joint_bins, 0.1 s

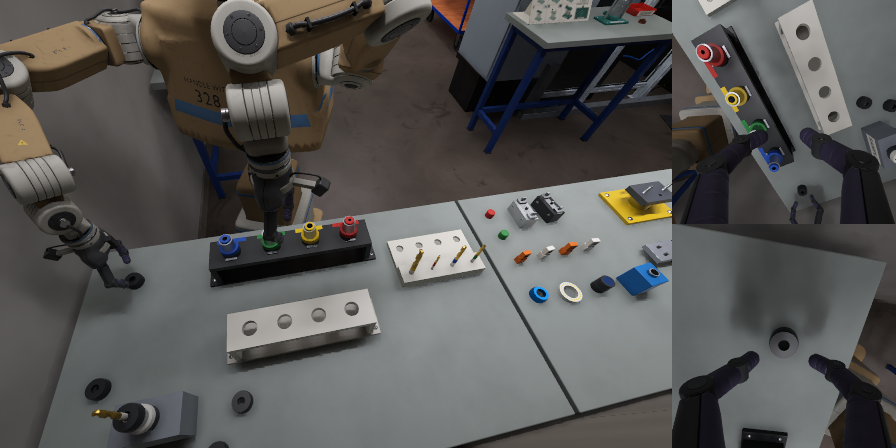R joints 101 13 -125 73 -61 19 -56, 468 -210 62, 0 0 -100, -89 -46 0, 52, tips 0 -35 146, 0 34 146. L joints 136 17 -123 89 -74 42 -25, 417 209 291, 0 0 -100, 100 -3 0, 33, tips 0 25 146, 0 -25 147. Torso joints 547. Base. Camera 719 351 738, -59 -8 -81, -17 99 2

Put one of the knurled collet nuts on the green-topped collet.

124 127 127 126 130 126 127 106 128 128 128 128 128 128 128 128 128 128 128 128 128 68 128 128 128 128 128 128 128 128 128 128
